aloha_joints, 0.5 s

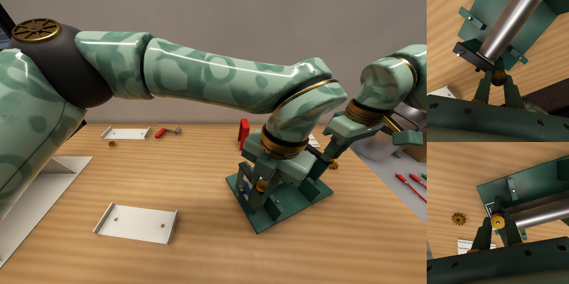R joints 106 64 -79 112 -130 129 163, 469 -320 155, 0 -1 -100, -33 94 -1, 23. L joints 125 -7 -95 93 -99 99 -156, 376 -109 154, -1 1 -100, -68 -74 0, 23. Torso joints 226. Base. Head 1 42. Camera 199 1 446, 74 1 -67, 1 -100 0
[2.175, -0.116, -1.658, 1.627, -1.721, 1.726, -2.714, 0.21, 1.855, 1.123, -1.376, 1.960, -2.267, 2.245, 2.853, 0.21, 0.226, 0.000, 0.000, 0.000, 0.012, 0.737]

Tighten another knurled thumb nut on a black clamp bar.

[2.172, -0.114, -1.655, 1.624, -1.723, 1.723, -2.692, 0.35, 1.851, 1.123, -1.369, 1.962, -2.260, 2.238, 2.854, 0.30, 0.226, 0.000, 0.000, 0.000, 0.011, 0.737]
